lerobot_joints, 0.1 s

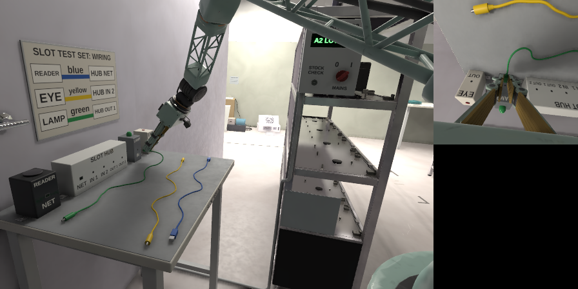R joints 54 63 73 -120 -35 79, 800 -777 79, 61 0 -79, 1 100 1, 12. Torso joints 189. Base. Camera 234 176 418, 24 -93 -29, -96 -27 4
{"j1.pos": 54.1, "j2.pos": 63.0, "j3.pos": 72.9, "j4.pos": -120.2, "j5.pos": -35.1, "j6.pos": 78.6, "grip.pos": 7, "t1.pos": 189.4, "forward.pos": 0.0, "left.pos": 0.0, "turn_left.pos": 0.0}

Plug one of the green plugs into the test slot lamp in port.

{"j1.pos": 54.0, "j2.pos": 63.3, "j3.pos": 72.7, "j4.pos": -118.9, "j5.pos": -35.1, "j6.pos": 77.2, "grip.pos": 0, "t1.pos": 189.4, "forward.pos": -0.2, "left.pos": 0.0, "turn_left.pos": 0.0}
